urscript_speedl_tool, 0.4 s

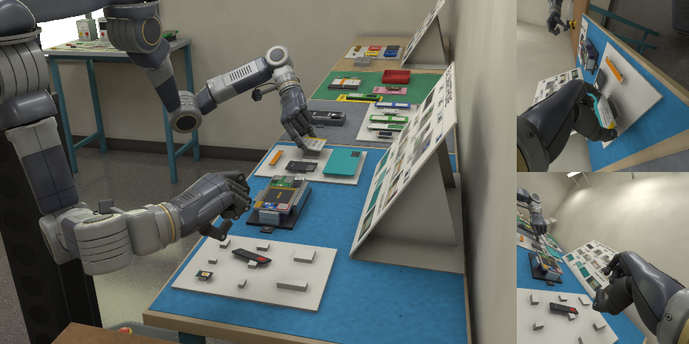R -46 407 760, 60 64 48, 50 -77 40, 18, tips 17 24 107, 17 70 108, 6 44 74, -10 40 66, -22 39 59. L 109 487 1294, 55 82 -19, 33 0 94, 49, tips 15 -3 124, 15 -91 125, 6 -44 63, -9 -41 57, -21 -39 54. Base. Camera 528, -2 40 91, 100 4 0

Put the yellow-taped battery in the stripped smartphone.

speedl(in_tool([0.000, 0.000, 0.000, 0.00, 0.00, 0.00]), a=5) # right
rq_move(207) # right
set_thumb([0.000, 0.000, 0.000]) # right
set_index([0.000, 0.000, 0.000]) # right
set_middle([0.000, 0.000, 0.000]) # right
set_ring([0.000, 0.000, 0.000]) # right
set_little([0.000, 0.000, 0.000]) # right
speedl(in_tool([-0.032, -0.011, -0.045, 0.00, 0.00, 0.00]), a=5) # left
rq_move(164) # left
set_thumb([0.000, 0.000, 0.000]) # left
set_index([0.000, 0.000, 0.000]) # left
set_middle([0.000, 0.000, 0.000]) # left
set_ring([0.000, 0.000, 0.000]) # left
set_little([0.000, 0.000, 0.000]) # left
set_base([0.000, 0.000, 0.000])
